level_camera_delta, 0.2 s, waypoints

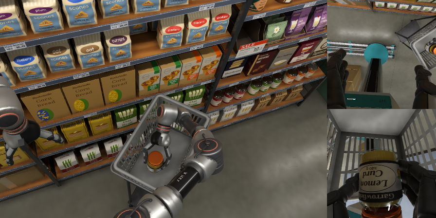R 55 1209 434, -18 60 -78, 98 0 -22, 65, tips 0 -45 145, 23 38 147, 0 38 146, -23 34 146. L -333 819 333, 0 100 0, 93 0 37, 126, tips 0 76 145, 23 -74 147, 0 -74 147, -23 -74 147. Camera 2050, 6 86 51, 100 -7 0

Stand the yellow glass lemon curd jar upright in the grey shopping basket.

R500547500501500500485t500529494i500482497m500482497r500484497 L500500500
